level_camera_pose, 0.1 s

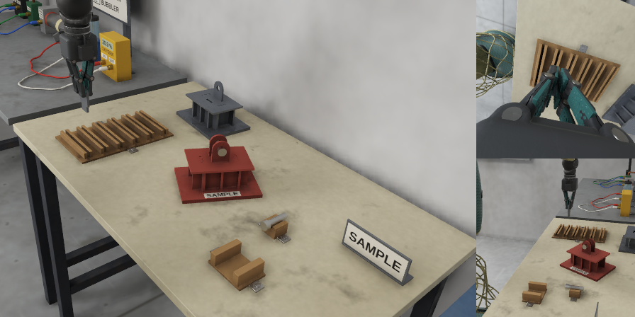R -376 551 1238, 0 100 0, 76 0 65, 6. Base. Camera 708, 4 51 86, 100 -8 0
R406638559500600500576500565006 B500500500

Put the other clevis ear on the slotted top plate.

R418635565500600499577500564000
